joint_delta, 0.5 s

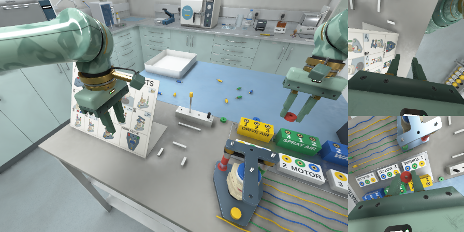R joints 105 58 -87 91 155 -132 -65, 457 -337 231, -17 12 -98, 52 85 1, 29. L joints 111 40 -93 111 141 -113 -3, 425 157 230, 0 0 -100, -93 36 0, 32. Torso joints 370. Base. Head 0 42. Camera 139 0 514, 74 0 -67, 0 -100 0

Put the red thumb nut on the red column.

R505355503621541466322490 L502500500500502499501500 T499 B500500500 E501501
